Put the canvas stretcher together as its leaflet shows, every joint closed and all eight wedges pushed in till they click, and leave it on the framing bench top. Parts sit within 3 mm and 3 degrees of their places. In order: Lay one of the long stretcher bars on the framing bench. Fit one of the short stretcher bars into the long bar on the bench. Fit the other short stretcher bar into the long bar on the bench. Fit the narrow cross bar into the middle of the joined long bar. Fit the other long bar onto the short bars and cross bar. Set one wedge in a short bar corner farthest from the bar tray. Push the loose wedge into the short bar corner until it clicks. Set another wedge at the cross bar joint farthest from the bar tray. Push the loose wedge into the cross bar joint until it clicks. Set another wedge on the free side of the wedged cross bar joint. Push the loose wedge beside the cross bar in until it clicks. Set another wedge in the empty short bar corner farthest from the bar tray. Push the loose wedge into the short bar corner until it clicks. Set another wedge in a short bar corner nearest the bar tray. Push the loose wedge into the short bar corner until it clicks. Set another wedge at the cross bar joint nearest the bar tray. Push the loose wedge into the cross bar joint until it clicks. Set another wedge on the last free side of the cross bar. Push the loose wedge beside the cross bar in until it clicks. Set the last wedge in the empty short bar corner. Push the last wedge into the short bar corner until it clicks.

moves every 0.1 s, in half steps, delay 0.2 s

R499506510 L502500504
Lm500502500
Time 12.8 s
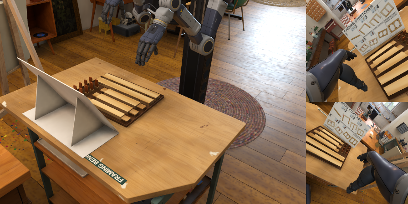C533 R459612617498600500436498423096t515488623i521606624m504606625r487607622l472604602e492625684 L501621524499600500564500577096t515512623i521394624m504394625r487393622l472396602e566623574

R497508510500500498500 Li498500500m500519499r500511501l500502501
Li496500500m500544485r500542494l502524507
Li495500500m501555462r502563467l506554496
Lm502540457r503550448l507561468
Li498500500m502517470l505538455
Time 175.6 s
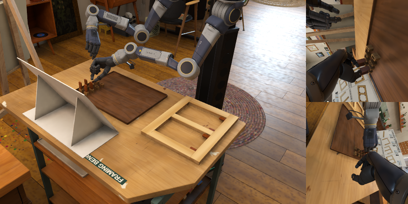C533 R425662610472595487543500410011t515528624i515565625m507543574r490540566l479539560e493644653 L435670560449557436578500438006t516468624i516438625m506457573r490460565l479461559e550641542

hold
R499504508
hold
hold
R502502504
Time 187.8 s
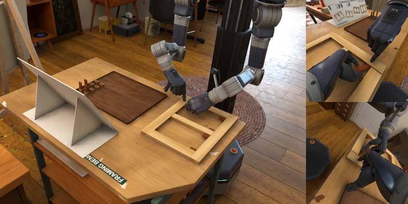C533 R536679543494600505578508438066t515491624i515600625m507543574r490540566l479539560e542658617 L554684521487583555594492534010t516470624i515435626m507455563r490457556l478458551e633658559

R502500500 L507456493498500500500m500501504r500502506l501502505
R502488496 L506444479492504501500m500503505r500501504l501501504
R504476484500500500500i500503499 L505442466483510504500m500501505r500503504l501501506e508496440
R509480447496500496500i499500500 L501454448469518507500m500500503r500502503
R515494413495500493500i500499500 L499468434459522510500m500500502r500501503l501501504
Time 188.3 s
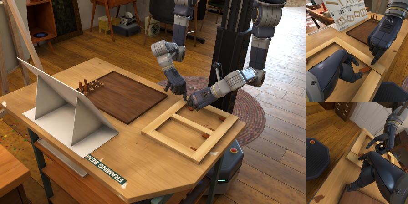C533 R536677541494600505578508438068t515491624i515604624m507543574r490540566l479539560e541657615 L555673516488586549595496531011t515472624i515434626m507458570r490460561l478460556e633658551

R514512421495500493500i500498501 L493474429455524512500m500500502l500500502
R511528449494500495500 L495476427455524512500r500500502
R510534483 L497476429453526511500m499500502r500499501
R511532507 L495478429453526511500m499499502r500499501
R518520520 L495478429453526511500r500499501
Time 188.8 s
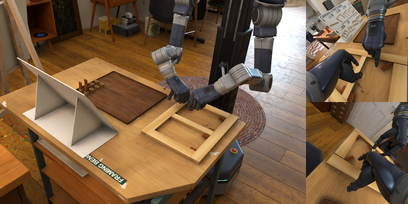C533 R540681525498600502578503438067t515491624i515603625m507543574r490540566l479539560e537655607 L554666495486598513599513507012t515472624i515434626m507457573r490461565l478461560e635655535

R524506524 L495478429453526511500m500499501
R524500526 L497480427453524511500
R522500524 L499482432457524512500
R514500517 L498488460473514507500
L499494488490504503500
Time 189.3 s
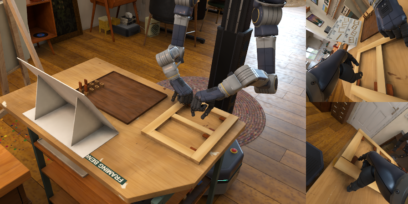C533 R545684531498600501578502438067t515491624i515603625m507543574r490540566l479539560e541657613 L553660474475594476595519476012t515472624i515434626m506456574r490460566l478461560e637651526

hold
hold
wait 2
Ri502500500 L500500504
hold
hold
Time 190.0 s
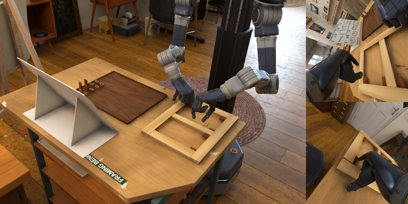C533 R546684531498600501578502437067t515491624i514603625m507543574r490540566l479539560e541657614 L552660472473592472594519473012t515472624i515434626m506456574r490460566l478461560e637651526

hold
R502500496
R507500491
R517498488
R525498490i501500500
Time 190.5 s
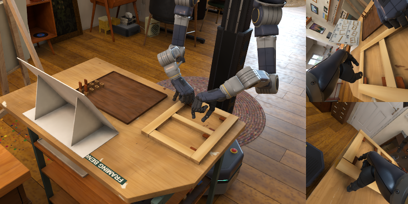C533 R546684530498600501578502438067t515491624i515602625m507543574r490540566l479539560e541657613 L552660472473592472594519473012t515472624i515434626m506456574r490460566l478461560e637651526

R526500503
R519500514500500500500t500506500i499493501
R511498515t500514501i499485501
R505500513t500501500i499486500
R499500510t500501500i499499500
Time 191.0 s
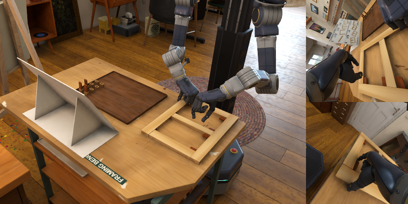C533 R552684531498600502578502438058t515497624i515595626m507543574r490540566l479539560e542657614 L552660472473592472594519473012t515472624i515434626m506456574r490460566l478461560e637651526

R495500508t501511501i500494501m500500499r500500499l500500499
Rt501529499i501478499m500500497r500500497l500500497
R498498504t502540495i503463495l501500497
R498498504498500498500t502538493i503463493m500500497r500500497
Rt502538492i504461491m500500497r500500497l501501498
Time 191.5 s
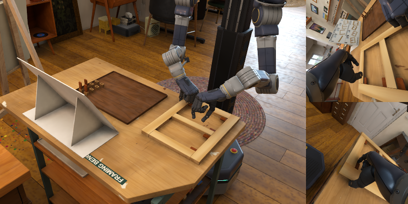C533 R551684532498600501578502438043t515507625i515587626m507544571r490540564l479539557e542658615 L552660472473592472594519473012t515472624i515434626m506456574r490460566l478461560e637651526

Rm500500497r500500497l500500498
Rm500500497r500500497l500500498
Rt503538493i504462492m500500497r500500497l500500498
Rm500500497l500501498
R500498502498500498500m500500497r500501498l500501498
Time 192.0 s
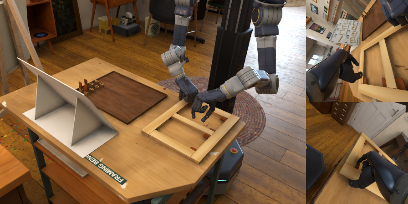C533 R551684532499600501578501438042t515507625i515585626m507544567r490540559l479540554e543658616 L552660472473592472594519473012t515472624i515434626m506456574r490460566l478461560e637651526

Rt502530496i503471496
R502498502500500500500t500510500i501490500m500500501r500500501l500499500
Rt500499500i500501500m500500502l500499501
Rt500498500i500502500
Rt500497500i500503500
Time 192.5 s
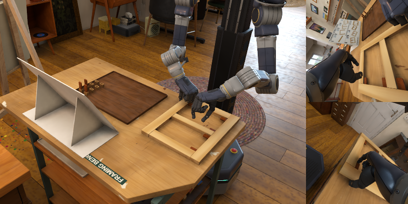C533 R551684532500600500578500438044t515505625i515586626m507544565r491540559l478540553e543658616 L552660472473592472594519473012t515472624i515434626m506456574r490460566l478461560e637651526

Rt500497500i500504500
R500500502t500489500i500512500m500500504r500500502l500500503
Rt500488499i500512499m500500506r500499503
Ri500508499m500500506r500498503
Ri500503499r500500502l500500502
Rm499500502r500500502
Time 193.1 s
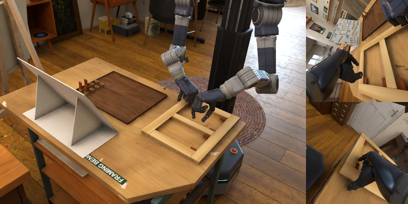C533 R551684532500600500578500438064t515492624i515599626m507543572r491539562l478540556e543658616 L552660472473592472594519473012t515472624i515434626m506456574r490460566l478461560e637651526

Rl500500502
R502498500m500500501r500500502
R502492500r499501502l501499502
R502482502
R500454502r500501501
R500428502
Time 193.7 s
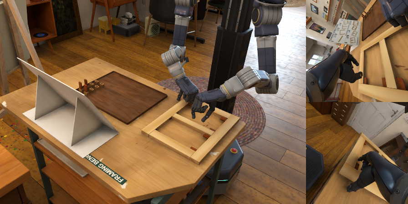C533 R552683532500600500578500438066t515491624i515601625m506543574r490540565l479539559e542658615 L552660472473592472594519473012t515472624i515434626m506456574r490460566l478461560e637651526

R500414502
R500420502
R500450502
hold
hold
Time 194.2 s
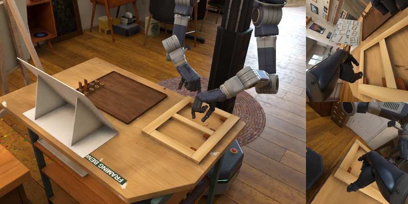C533 R551664532500600500578500438066t515491624i515601625m506543574r490540566l479539559e538656607 L552660472473592472594519473012t515472624i515434626m506456574r490460566l478461560e637651526

L502498504
hold
hold
R502498502
R502496500
hold
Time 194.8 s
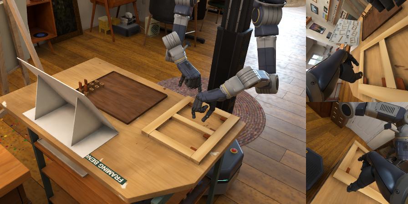C533 R552664532500600500578500438066t515491624i515601625m506543574r490540566l479539559e538656607 L552660472473592472594519473012t515472624i515434626m506456574r490460566l478461560e637651526

hold
R500500502 L500498502
hold
B500498496
B501491484
B503481467
B504471451
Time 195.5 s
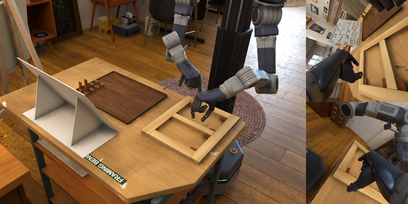C533 R550663533500600501577501436066t515491624i515601625m506543574r490540566l479539559e537655609 L549660473472592473594520472012t515472624i515434626m506456574r490460566l478461560e634651526

B503464440
B502461434
B502462435
B503466441
B503473452
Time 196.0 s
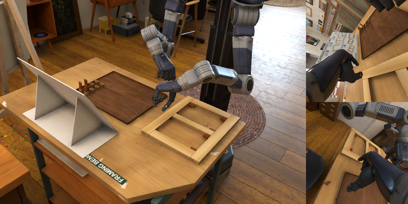C533 R519664556500600501561500421066t515491624i515601625m506543574r490540566l479539559e526656636 L505660498468592480586519452012t515472624i515434626m506456574r490460566l478461560e601652533

B503482467
B503492485
hold
hold
hold
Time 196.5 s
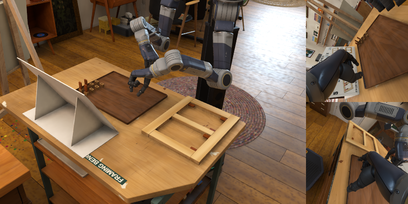C533 R508663571500600500553500415066t515491624i515601625m506543574r490540566l479539559e522656649 L488660515466592483580519443012t515472624i515434626m506456574r490460566l478461560e587652539

hold
hold
hold
hold
hold
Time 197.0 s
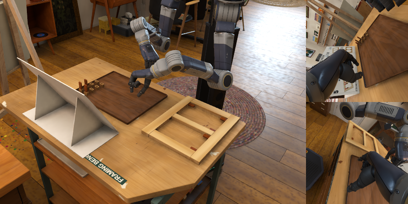C533 R508663571500600500553500415066t515491624i515601625m506543574r490540566l479539559e522656649 L488660515465592483580519443012t515472624i515434626m506456574r490460566l478461560e587652539

hold
R449500531497502506500 L461502548487500505500
R396500556495504510500 L423504591475500510500
R373500568493506511500 L405506611469500511500
R375500568493506511500 L405506611469500511500
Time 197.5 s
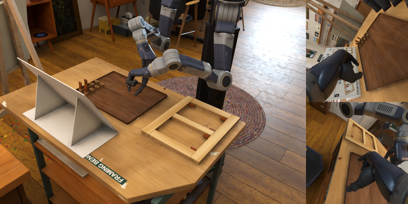C533 R497663576496600499551501414066t515491624i515601625m506543574r490540566l479539559e521656650 L480660523462589475580517442012t515472624i515434626m506456574r490460566l478461560e584653541

R377500564493504513500 L407506609469502511500
R379500562493504513500 L407506609469502513500
R377500564495506514500 L405506609471502513500
R377500566495506514500 L405506611471502513500
R377500566495504514500 L405506609469502513500
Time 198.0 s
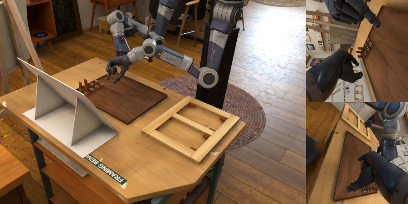C533 R462663593485599492547500412066t515491624i515601625m506543574r490540566l479539559e511653651 L454661550455575452578508438012t515472624i515434626m506456574r490460566l478461560e567650542

R377500564493504513500 L409508604471502511500
R379500564493506513500 L424518573479502510500
R388500559495506512500 L442528536485502507500
R432498537497504508500 L462536502
L476538484
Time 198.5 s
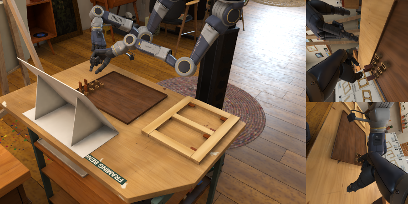C533 R428662609474596487543500410066t515491624i515601625m506543574r490540566l479539559e494645654 L431664569449558437577500437012t515472624i515434626m506456574r490460566l478461560e546641551

L488528483500500502500
R504502500 L495514493
L498506502
hold
hold
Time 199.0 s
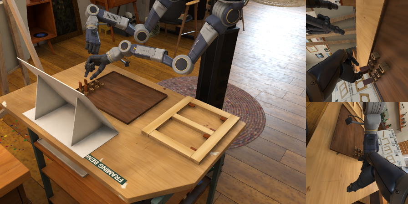C533 R425662610472595487543500409066t515491624i515601625m506543574r490540566l479539559e493644655 L427670566448558437577500437012t515472624i515434626m506456574r490460566l478461560e544641551

hold
hold
hold
L502504504
R502502504
hold
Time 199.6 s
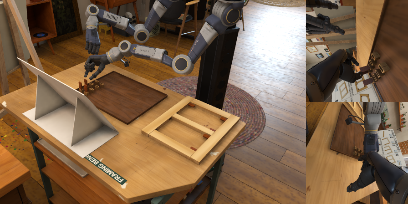C533 R425662610472595487542500409066t515491624i515601625m506543574r490540566l479539559e493644655 L427670566448557437577500437012t515472624i515434626m506456574r490460566l478461560e544641551

hold
R502502502 L498508498500502500500
L495512493e494490483
L491514489
L491514489
L494510495
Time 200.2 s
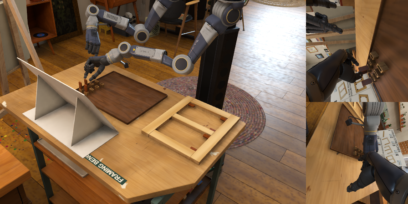C533 R425662610472595487542500409066t515491624i515601625m506543574r490540566l479539559e493644655 L426671565448557437577500436012t515472624i515434626m506456574r490460566l478461560e544640550

L498504500
L500502504
hold
hold
Lt500496500i500505500
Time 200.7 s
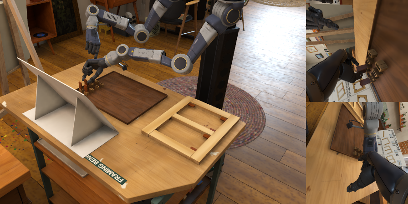C533 R425662610472595487542500409066t515491624i515601625m506543574r490540566l479539559e493644655 L425673563448558437577500436012t515472624i515434626m506456574r490460566l478461560e543639550

Lt500495500
Lt499495500i500506500
Lt500499500i500502500
Lt500496498i501506498m500500499r500500499l501500499
L502502502t501491497i502510497m500500497r500500497l501500497
Lt501488496i502511496
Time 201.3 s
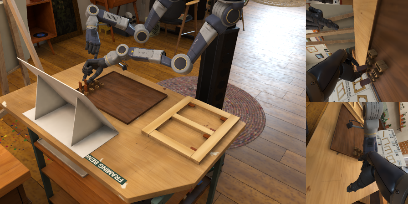C533 R425662610472595487542500409066t515491624i515601625m506543574r490540566l479539559e493644655 L425673563448558437577500436007t515469625i515438626m506456574r490460566l478461560e543639550

Lm500500497r500500497l501500497
Lt501489497i501511496m500500497r500500497l501500498
Lm500500497l500500498
Lm500500497r500500497l500500498
hold
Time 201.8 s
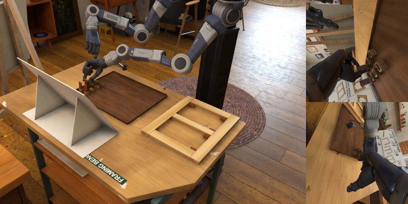C533 R425662610472595487542500409066t515491624i515601625m506543574r490540566l479539559e493644655 L425673563448558437577500436005t515468624i516440625m506456570r490460561l479461556e543639550

Lm500500497r500499497l500499498
hold
Lm500500497r500499498l500499498
L502496504
L502466504m500499498r500499499l500499499
L502434504
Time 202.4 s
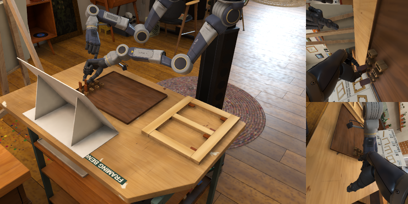C533 R425662610472595487542500409066t515491624i515601625m506543574r490540566l479539559e493644655 L425673563448558437577500436005t515468624i516440625m506456564r490459557l478459552e543639550

L502420504
L502424504m500500499r499499499
L502452504
hold
hold
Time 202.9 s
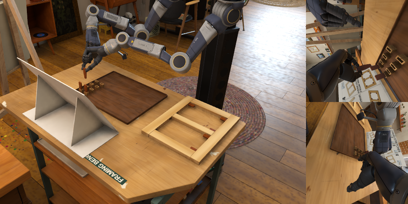C533 R425662610472595487542500409066t515491624i515601625m506543574r490540566l479539559e493644655 L425655563447558437577500436006t515468624i516440625m506455563r490458556l478458551e540636547

hold
B500502504
B498509516
B495519533
B493528549
B492534559
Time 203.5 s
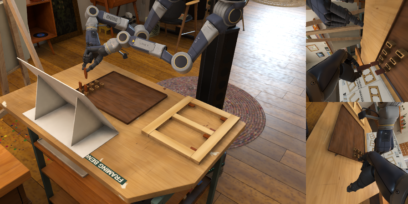C533 R427663601473595485547499412066t515491624i515601625m506543574r490540566l479539559e495644647 L430656553451558434580499440005t515468624i516440625m506455563r490458556l478458551e547636542

B491537564
B490537565
L497500510498502500500 B489533562
B490526551
B493518536
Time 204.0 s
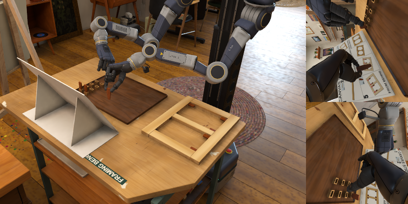C533 R454662552477595480566500425066t515491624i515601625m506543574r490540566l479539559e506644613 L467654507467557425592501460005t515468624i516440625m506455563r490458556l478458551e582636523

B497510518
hold
hold
hold
hold
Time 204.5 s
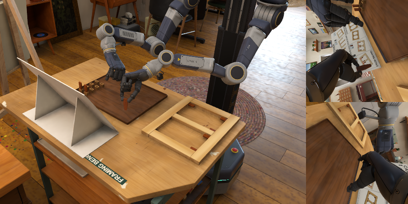C533 R462663540479595478571500430066t515491624i515601625m506543574r490540566l479539559e510643603 L478655495472557423594500466005t515468624i516440625m506455563r490458556l478458551e593635519

hold
R524498496502500500500 L534502505517484510500
R545500492506498499500 L561506510534468519500
R555500491506496497500 L573508509542462524500
R555500491506498497500 L574508507542462522500
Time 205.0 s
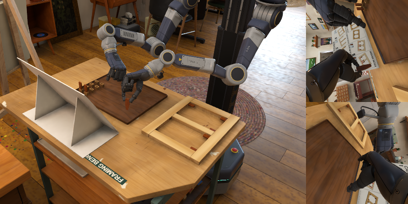C533 R467663539479596480571501430066t515491624i515601625m506543574r490540566l479539559e513645603 L485657497476565428597510477005t515468624i516440625m506455563r490458556l478458551e598640522

R553500489506498499500 L573508509542460522500
R551500491506498499500 L573508509540460522500
R551500491506498497500 L573510509540460522500
R553500491506498497500 L574510507542460522500
R553500491506498497500 L574510507542462522500
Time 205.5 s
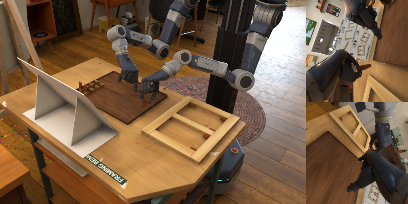C533 R481663537482597485573503432066t515491624i515601625m506543574r490540566l479539559e518648603 L505660500482585450592532521005t515468624i516440625m506455563r490458556l478458551e611652533

R553500491506498497500 L576510507542462522500
R553500491506496497500 L575510509542460522500
R553500491506496499500 L575512509540460522500
R551502491506498499500 L575512509540462522500
R551502491506498497500 L575512509542462522500
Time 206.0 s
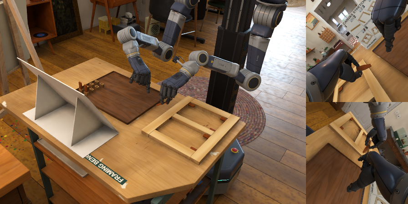C533 R495664534484598491575506434066t515491624i515601625m506543574r490540566l479539559e523650603 L524664503475594478569533564005t515468624i516440625m506455563r490458556l478458551e625658547

R551500491506498497500 L575514509542462522500
R551500491506498497500 L575514509540462520500
R553504489506498497500 L573514509540464520500
R554512485506498499500 L569518509538466520500
R555528475 L554530505530472517500
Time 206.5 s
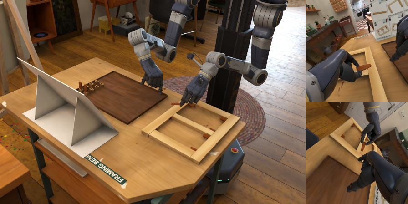C533 R509664531487599497576508436066t515491624i515601625m506543574r490540566l479539559e527651602 L544667506458591503535513593005t515468624i516440625m506455563r490458556l478458551e638658564

R555544467 L536542504521480510500
R543554470500500498500 L514552499510490505500
R528554479 L500556496
R513542489 L498544500
R504526498 L500526502
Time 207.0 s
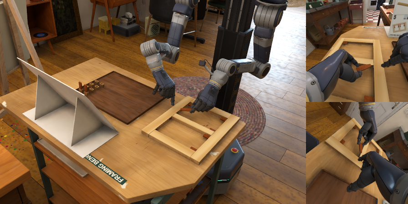C533 R522676524488599499577509436066t515491624i515601625m506543574r490540566l479539559e532653603 L552679507448585511520500598005t515468624i516440625m506455563r490458556l478458551e644656574

R502510504 L500510502
hold
R500502502i501502499
hold
hold
Ri501503499
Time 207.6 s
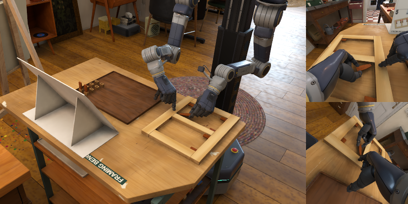C533 R522679523488599498577508436066t515491624i515600625m506543574r490540566l479539559e533653604 L552683507449585510520500598005t515468624i516440625m506455563r490458556l478458551e645655575

Ri501504499
hold
Ri501504499
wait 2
L502498500
hold
Ri501500500 L500498500
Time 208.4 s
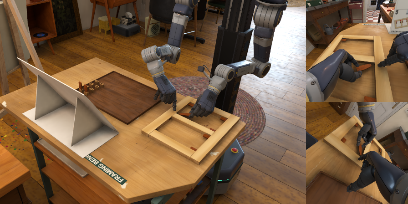C533 R522680524488599499577508436068t515491624i515604624m506543574r490540566l479539559e533654604 L552682507449585510520500598005t515468624i516440625m506455563r490458556l478458551e645655575

L500498502
hold
Ri501499500 L496502504504500500500
L489506507510502503500
Ri501499501 L485508509510502503500
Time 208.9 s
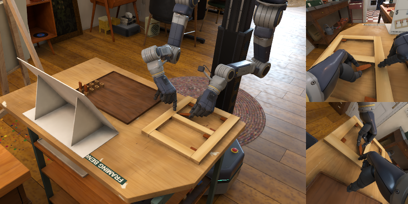C533 R522680524488599499577508436068t515491624i515604624m506543574r490540566l479539559e533654604 L552682507449585511520500598005t515468624i516440625m506455563r490458556l478458551e644656575

Ri501498501 L485504509
L489500507
hold
Ri500497501
hold
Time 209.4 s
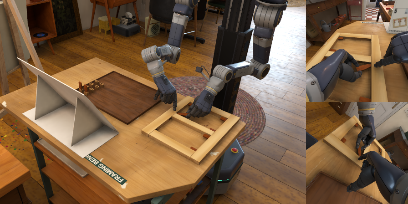C533 R522679524488599499577508436068t515491624i515604624m506543574r490540566l479539559e533654604 L548684508448584515521495598005t515468624i516440625m506455563r490458556l478458551e643656572

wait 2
L495500506
Ri501497501 L489500507
L489498507
L491498505
hold
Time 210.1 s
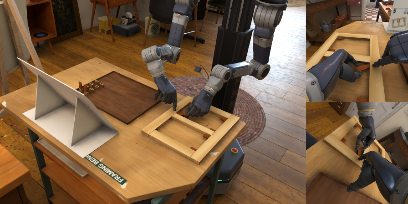C533 R523679524488599499577508436067t515491624i515603625m506543574r490540566l479539559e533654604 L547684509448584515521495598005t515468624i516440625m506455563r490458556l478458551e643656572

L498500504502500500500t502491498i501508498r500499500
L500500504t501497499i500503499r500499500
L502500504t500501500i500499500r500501500
Ri500497500 Lt500502500i500498500r500501500
Lt501503500i500497500
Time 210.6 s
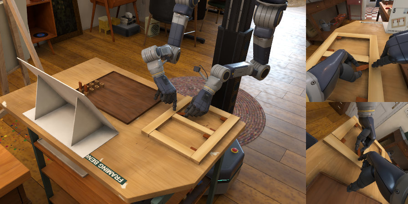C533 R523679524488599498577508436067t515491624i515602625m506543574r490540566l479539559e533653604 L546684510447584516520494598007t514469624i515439625m506455563r490457556l478458551e643657571

Ri500496501 L500498502i500498500
Ri501495502 L502494502t500501500m500500502r500500501l500501501
Ri501493502 L506466497498500500500i500499500r500502503l500502504
R500500502i501492502 L511440489496502500500i500499500m500501507r500501506l500501503
R504488502i501491502 L510440479486512497500t500501500m500501504r500501504l501502504
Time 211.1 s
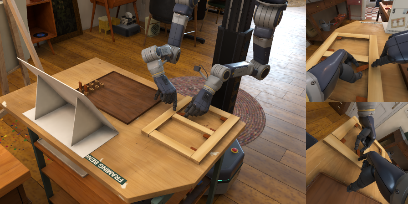C533 R523679523488599498577508436067t515491624i515602625m506543574r490540566l479539559e533653604 L547681509447584516521495598011t515472624i515436625m506455564r490459558l478460553e642657571

R514478503i501492502 L509454469477522492500m500501507l501502503
R554480505496500498500i500501500 L506468460469530489500m500500505r500500502l501501503
R590492507495500493500i499508498 L504476456463536488500m500500505r500500502
R584512506495500493500i499509498 L506480456459538490500r500500502
R554528501496500496500 L507482454459538490500r500500502l500500501
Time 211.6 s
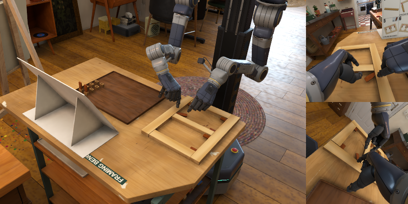C533 R533676524490599497577505436064t515490624i516596626m506543574r490540566l479539559e536655606 L549669500457590506542514590012t515472624i516435625m507457573r490460563l479462558e639658567

R522536496 L505482454459538488500r500500502l500500501
R497534490498500498500 L505482454459538488500r500500502
R484520480 L505484454457538488500
R480506476 L506484456457538488500i499500500
R480500474 L506482456459538488500
